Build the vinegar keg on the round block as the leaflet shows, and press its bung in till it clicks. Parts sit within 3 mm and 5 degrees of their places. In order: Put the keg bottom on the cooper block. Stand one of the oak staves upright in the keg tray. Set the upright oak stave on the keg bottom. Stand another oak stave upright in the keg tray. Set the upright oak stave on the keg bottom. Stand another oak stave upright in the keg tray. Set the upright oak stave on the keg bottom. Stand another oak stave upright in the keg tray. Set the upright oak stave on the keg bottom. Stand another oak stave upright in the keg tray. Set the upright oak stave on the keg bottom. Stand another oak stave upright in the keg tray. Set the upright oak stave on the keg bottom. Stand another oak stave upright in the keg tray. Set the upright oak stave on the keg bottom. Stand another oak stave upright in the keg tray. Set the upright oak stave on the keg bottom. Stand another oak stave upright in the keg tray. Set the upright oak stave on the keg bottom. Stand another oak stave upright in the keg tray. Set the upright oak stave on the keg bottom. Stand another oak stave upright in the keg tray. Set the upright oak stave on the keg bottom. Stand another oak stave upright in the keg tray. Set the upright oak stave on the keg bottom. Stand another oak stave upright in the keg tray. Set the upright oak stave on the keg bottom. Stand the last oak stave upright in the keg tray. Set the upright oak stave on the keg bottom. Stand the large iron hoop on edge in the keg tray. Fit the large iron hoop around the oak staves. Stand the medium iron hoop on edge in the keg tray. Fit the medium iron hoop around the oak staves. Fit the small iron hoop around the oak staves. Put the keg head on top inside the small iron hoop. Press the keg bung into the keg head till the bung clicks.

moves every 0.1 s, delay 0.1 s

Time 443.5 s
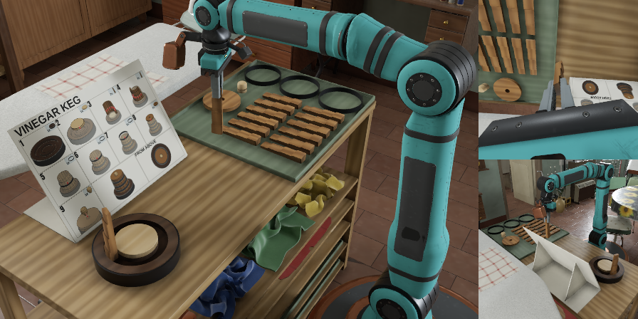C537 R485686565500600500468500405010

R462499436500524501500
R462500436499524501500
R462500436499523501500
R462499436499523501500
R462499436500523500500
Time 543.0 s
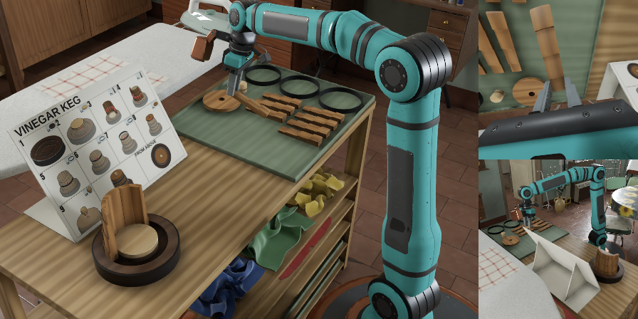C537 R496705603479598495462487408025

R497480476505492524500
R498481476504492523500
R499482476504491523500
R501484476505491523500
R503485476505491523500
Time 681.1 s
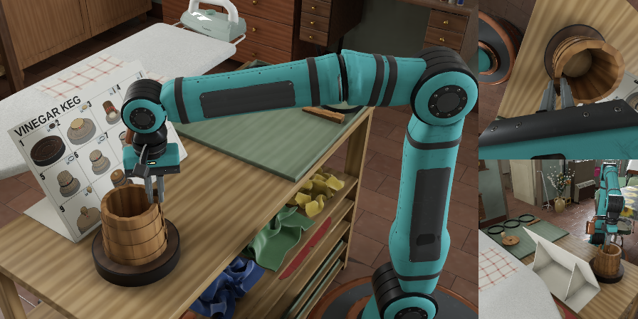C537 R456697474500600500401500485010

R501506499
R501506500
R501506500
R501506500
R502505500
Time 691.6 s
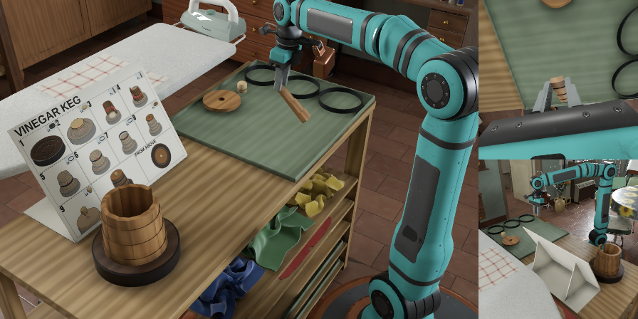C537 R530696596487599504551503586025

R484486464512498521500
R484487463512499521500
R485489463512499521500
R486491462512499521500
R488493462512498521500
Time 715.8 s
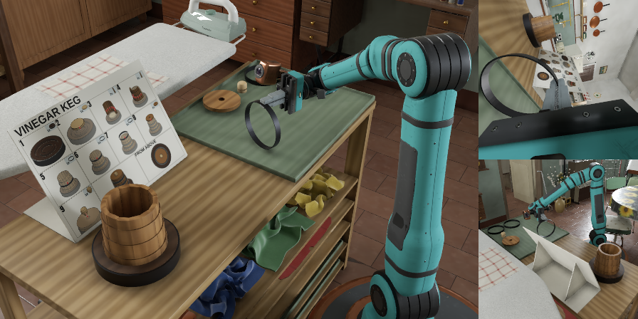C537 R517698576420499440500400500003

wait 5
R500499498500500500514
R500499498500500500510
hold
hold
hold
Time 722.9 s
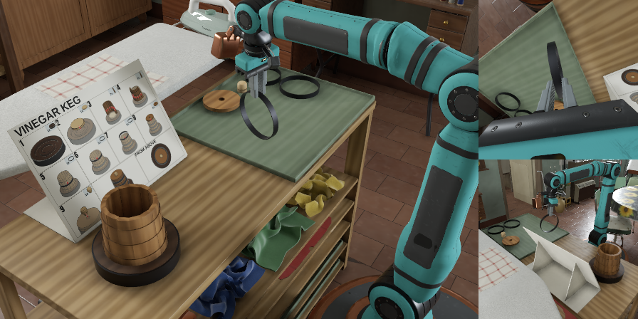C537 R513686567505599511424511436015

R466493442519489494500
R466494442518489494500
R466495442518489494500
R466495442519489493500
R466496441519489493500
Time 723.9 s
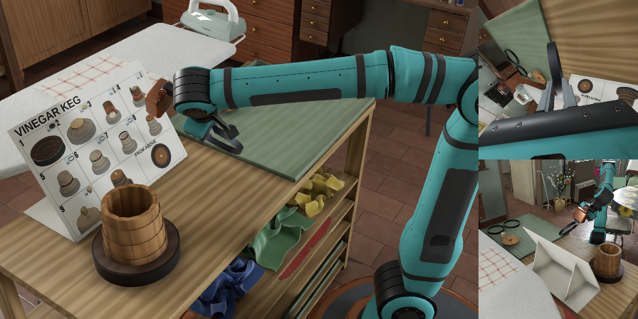C537 R484682520511576564453561436015

R469500443520489492500
R469500444520489492500
R470501445520488493500
R470501446520488493500
R471501446520488493500
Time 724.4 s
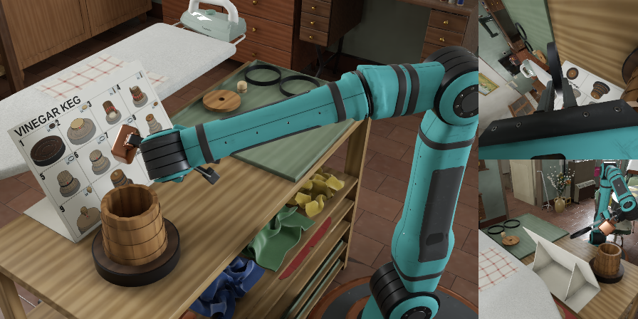C537 R470683497506554584470581450015

R471501447521489492500
R471501448521489492500
R472501449521489493500
R473501449520489493500
R473501450520488493500
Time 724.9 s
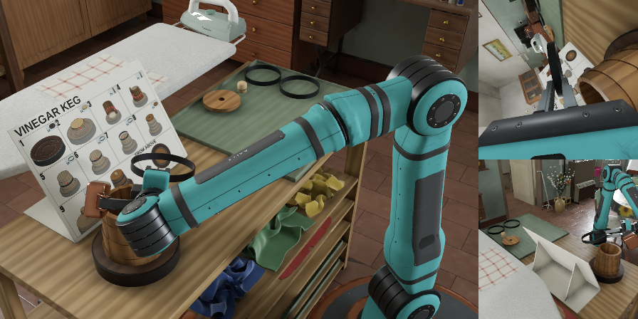C537 R458684476495528596487595472015

R474504452520489493500
R476507457519490493500
R483512469514493495500
R490516482509495497500
R497514493
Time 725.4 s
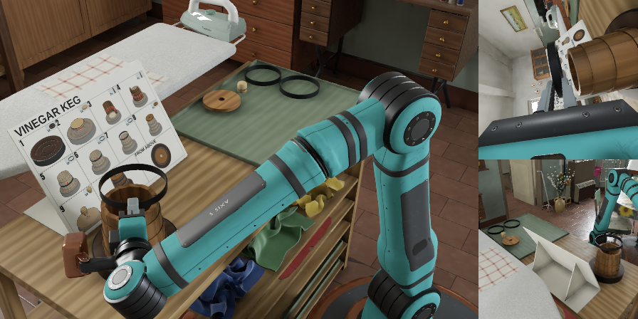C537 R447686457482503598499600496015

R500510498
R501505499
hold
hold
hold
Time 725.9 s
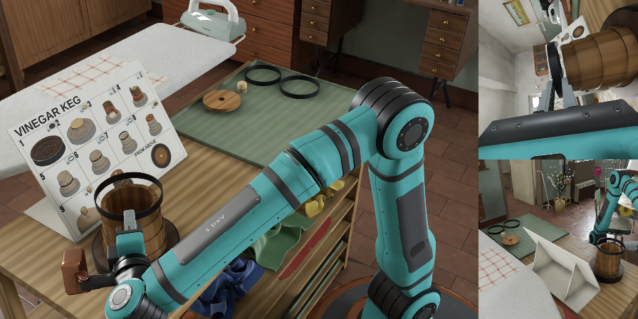C537 R446691455480500598500600500015

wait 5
R502498501
hold
hold
hold
hold
R502508499501500500500
R501518498
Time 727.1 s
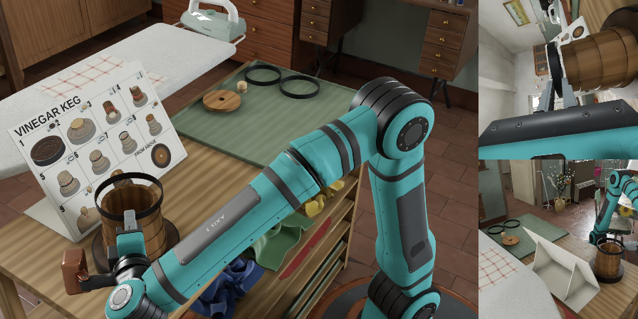C537 R446691455480500598500600500015

R501528498
R501531499
R502529500
R502525500
R501516500
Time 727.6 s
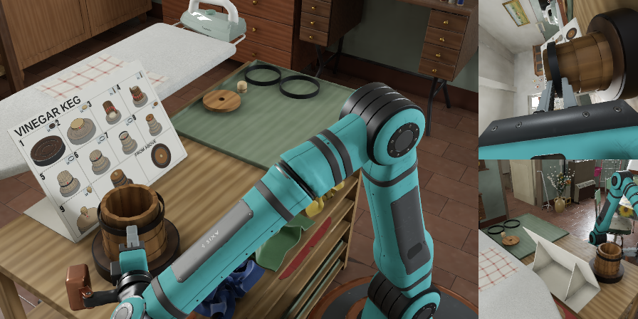C537 R446702455480500598500600501015

R501508500
hold
hold
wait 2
R501500500
R501503500
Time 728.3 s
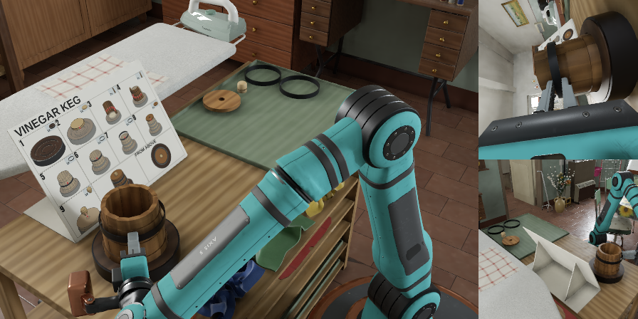C537 R446706455480500598500600500015

R501505500
R501505501
R501503502
R501502502
R501502502
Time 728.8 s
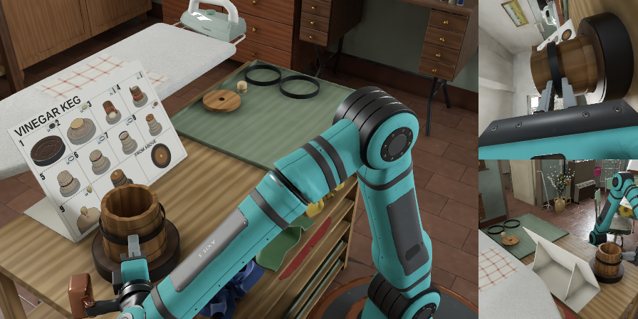C537 R446708455480500598500600500015

R501503501
R501503500
R501504500
R501505500
R501505500
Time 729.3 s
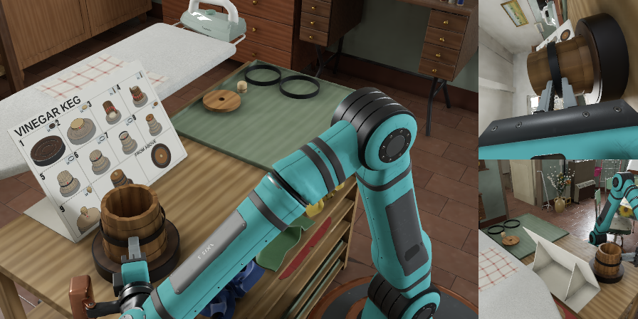C537 R446710455480500598500600501015

R501507500
R501507500
R502507501
R502507501
R502507501
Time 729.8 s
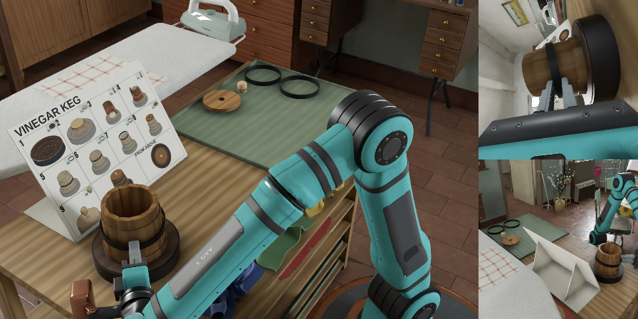C537 R446713455480498598500600502016

R501507500
R501506500
R501505500
R502504500
hold
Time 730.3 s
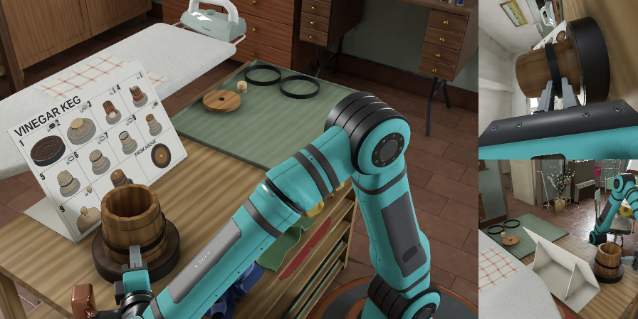C537 R446716455480500598500600500015

hold
hold
R501498500500500500514
R501498500500500500505
hold
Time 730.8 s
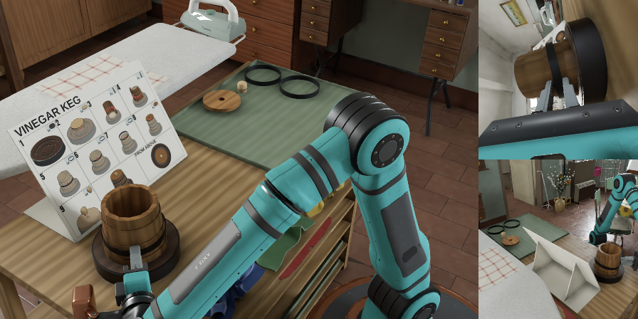C537 R446716455480499598500600501025

hold
hold
hold
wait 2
R502498498
R503498494
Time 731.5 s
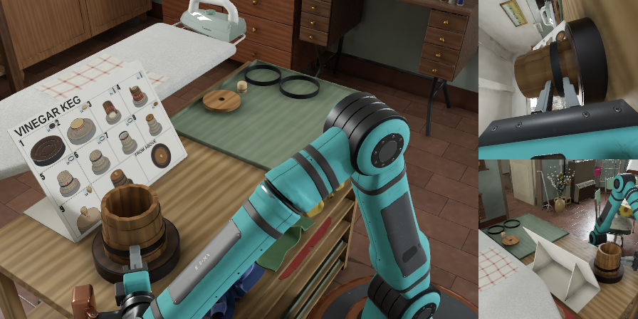C537 R446717455480500598500600500020

R504497489
R504496485
R504496485
R504496486
R504497489
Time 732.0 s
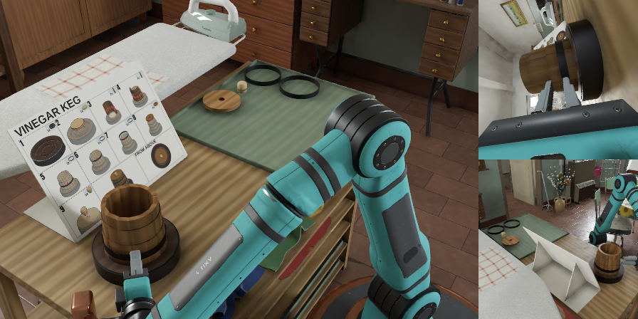C537 R447716451480500598500600500020

R503497492
hold
hold
hold
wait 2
R502486497
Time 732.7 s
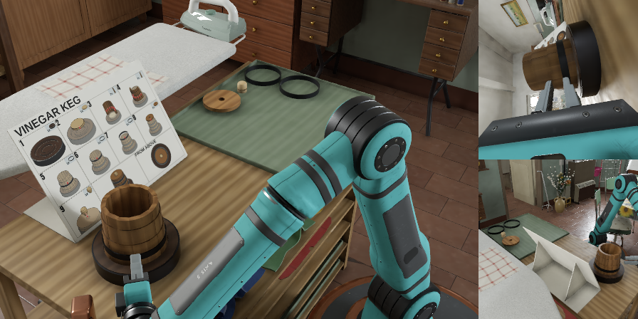C537 R447715448480500598500600500020

R503472494
R505455493499500501500
R509445496498501501500
R517445514496503503500
R526452534493506504497
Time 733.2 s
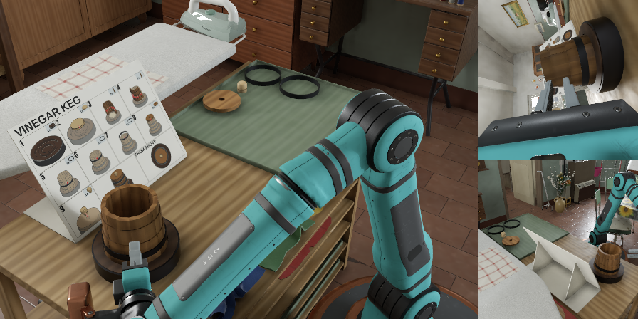C537 R449702446480501598500600499020

R533462553490508506507
R537471564488509507500
R539476568487509507500
R539480570487510507500
R540482570487510507500
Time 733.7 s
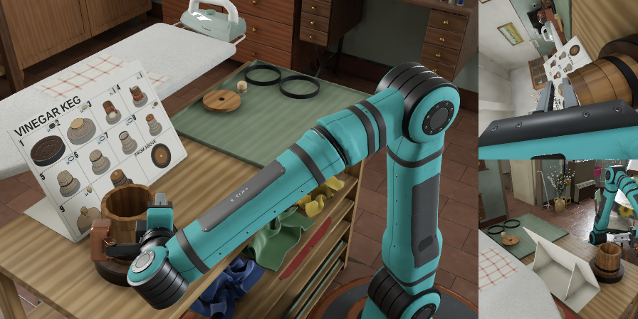C537 R463687471492516598489598483017

R540485571487510507500
R540488571486510508500
R540492572486510508500
R540495572486510508500
R540498572486509507500
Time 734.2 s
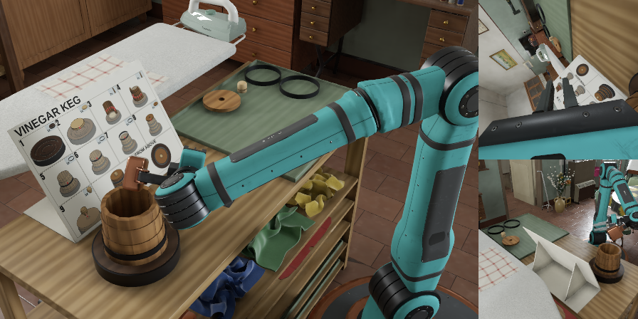C537 R478683497502532595477592469017

R541500572486509507500
R541501571486510507500
R540502571486510508500
R540502571487510508500
R539502571487509508500
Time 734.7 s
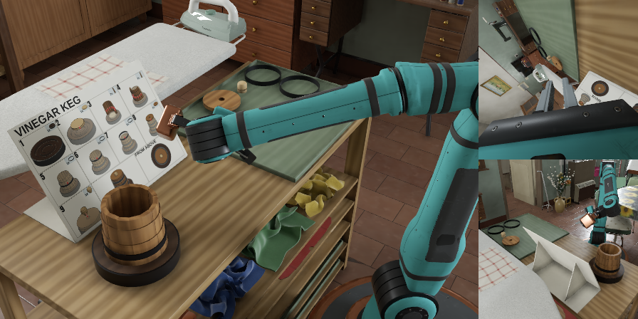C537 R494684526511550586463582456017

R539502571487509507500
R539502571486510507500
R539502571486510507500
R539501571487510508500
R539501571487510508500
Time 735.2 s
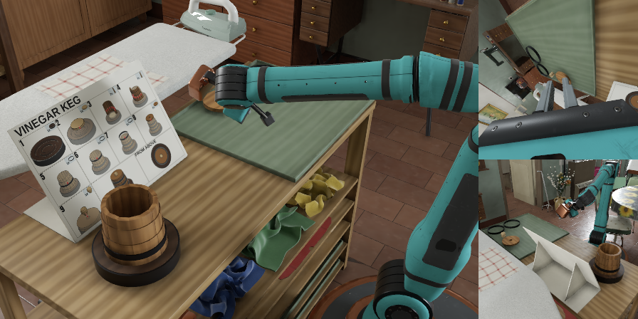C537 R510685555516567572449568448017

R538501571487510508500
R538501571487509507500
R538501571487509507500
R538501571487510507500
R538501572487510507500
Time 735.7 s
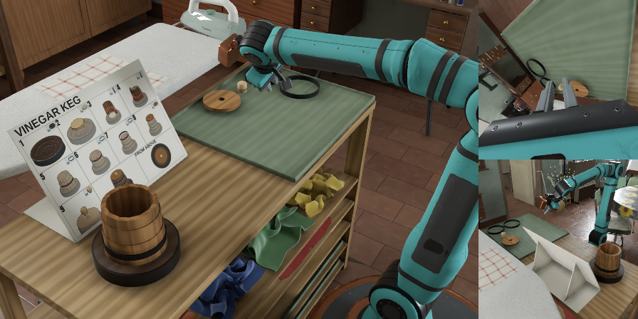C537 R525686583517581556435551444017

R538501572487510508500
R538504572487510507500
R537508571487510507500
R537514570488510507500
R536520568488510507500
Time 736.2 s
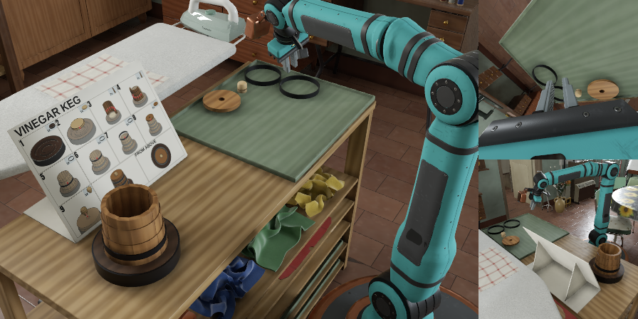C537 R540688612514592537422533446017

R535528566488509506500
R533534564488509506500
R532540561489508506500
R531543559489508506500
R531545557490508506500
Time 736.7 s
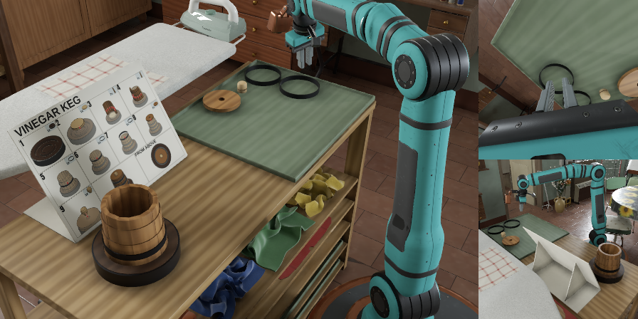C537 R555703641508598517413515453017

R530545556490508505500
R528543552490508505500
R524538546491507504500
R519529535493505504500
R513520525496503503500
